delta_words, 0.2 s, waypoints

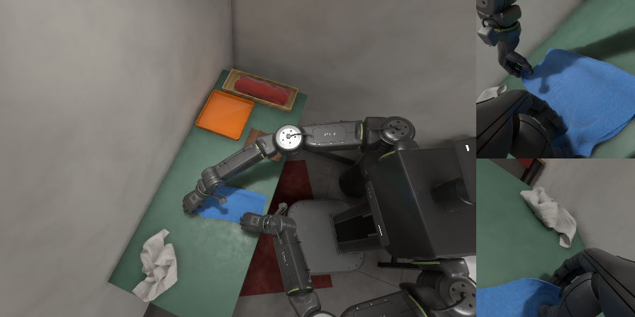R -175 961 188, -5 100 -4, -83 -7 -56, 26, tips 13 20 104, 17 59 105, 3 59 105, -11 57 102, -24 59 92. L 50 964 139, 1 100 0, 95 -1 -31, 26, tips 13 -20 104, 18 -59 105, 4 -58 105, -11 -58 102, -24 -60 92. Base. Camera 1783, 0 92 39, 100 1 0

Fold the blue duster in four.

R left 2 near 1 tipaway 0 open 2t500500500i500501500m500501500r500503500l500501500 L up 1 open 1t500501500i500500500m500498500r500499500l500499500 B500500500
